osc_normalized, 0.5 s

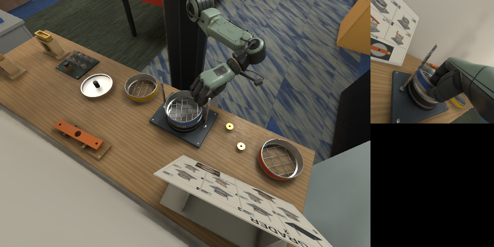R 476 -86 102, 7 -41 -91, 18 -89 41, 0, tips 20 45 148, 27 64 150, 5 61 150, -16 68 145. Base. Camera 868 -249 656, -48 12 -87, 23 97 0

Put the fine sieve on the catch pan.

[-0.005, 0.019, -0.081, -0.108, -0.020, 0.005, 1.00, 0.000, 0.000, 0.000, 0.000, 0.000, 0.000, 0.000, 0.000, 0.000, 0.000, 0.000, 0.000, 0.000, 0.000, 0.000]
